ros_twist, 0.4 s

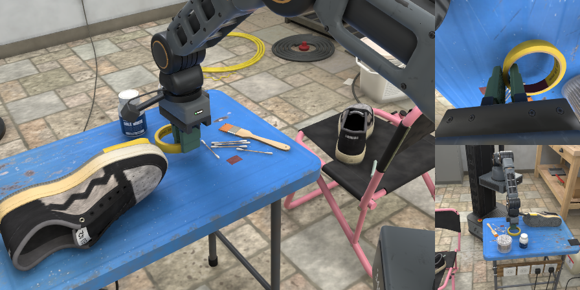R 497 -383 37, 0 0 -100, 75 -66 0, 12. Camera 270 312 528, 19 -80 -57, -98 -21 -4

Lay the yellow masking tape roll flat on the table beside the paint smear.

twist: {linear: {x: 0.008, y: 0.006, z: -0.042}, angular: {x: 0.00, y: 0.01, z: 0.04}}
gripper: {position: 0.027}
